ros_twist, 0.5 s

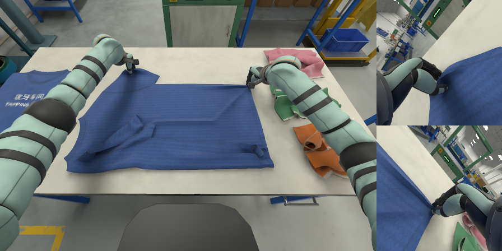R 647 -256 827, 14 1 -99, 99 8 14, 0, tips 12 31 105, 18 42 106, 3 41 105. L 740 254 813, 2 1 -100, -100 -5 -2, 14, tips 13 -24 104, 18 -52 105, 4 -50 105. Base. Head 0 49. Camera 163 -1 1302, 51 0 -86, 0 -100 0

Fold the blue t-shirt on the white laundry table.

right_twist: {linear: {x: 0.000, y: 0.000, z: 0.000}, angular: {x: 0.00, y: 0.00, z: 0.00}}
right_gripper: {position: 0.000}
right_thumb: {thumb_x: 0.000, thumb_y: 0.000, thumb_z: 0.000}
right_index: {index_x: 0.000, index_y: 0.000, index_z: 0.000}
right_middle: {middle_x: 0.000, middle_y: 0.000, middle_z: 0.000}
left_twist: {linear: {x: -0.004, y: 0.001, z: 0.000}, angular: {x: 0.00, y: 0.00, z: 0.00}}
left_gripper: {position: 0.000}
left_thumb: {thumb_x: 0.001, thumb_y: -0.007, thumb_z: 0.000}
left_index: {index_x: 0.000, index_y: 0.015, index_z: 0.000}
left_middle: {middle_x: 0.000, middle_y: 0.014, middle_z: 0.001}
cmd_vel: {linear: {x: 0.000, y: 0.000}, angular: {z: 0.000}}
head: {pan: 0.00, tilt: 0.00}
